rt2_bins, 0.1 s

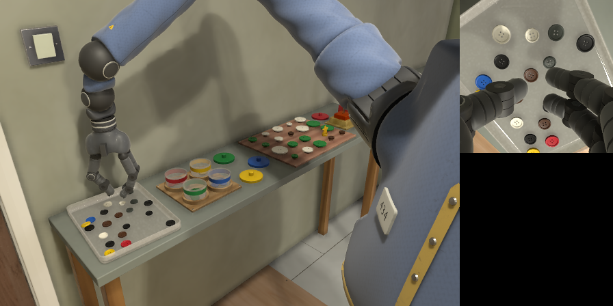R 675 -508 89, -1 -1 -100, -100 -1 1, 16, tips 0 -20 176, 15 19 178, -15 19 178. Base. Camera 387 376 612, -2 -90 -44, -100 4 -3

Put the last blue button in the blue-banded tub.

0 144 133 124 126 128 139 227 128 128 128 128 128 128 128 128 128 128 128 128
